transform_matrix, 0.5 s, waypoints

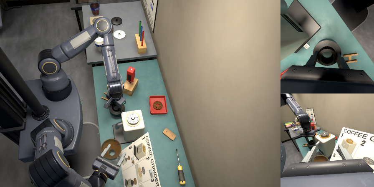R 340 -295 252, 59 76 -26, 79 -62 0, 72. L 381 26 91, 0 0 -100, -67 74 0, 58. Base. Camera 338 -600 1281, 15 50 -85, 98 -20 5
right matrix: 0.162 0.788 0.593 0.340 0.201 -0.615 0.762 -0.295 0.966 -0.004 -0.258 0.252; gripper: 0.072
left matrix: -0.739 -0.674 0.000 0.381 -0.674 0.739 -0.003 0.026 0.002 -0.003 -1.000 0.091; gripper: 0.058
base: 0.000 0.000 0.000

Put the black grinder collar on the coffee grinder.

right matrix: 0.162 0.788 0.594 0.340 0.201 -0.615 0.762 -0.295 0.966 -0.004 -0.258 0.252
left matrix: -0.686 -0.728 0.001 0.389 -0.728 0.686 -0.003 0.011 0.002 -0.003 -1.000 0.250; gripper: 0.048
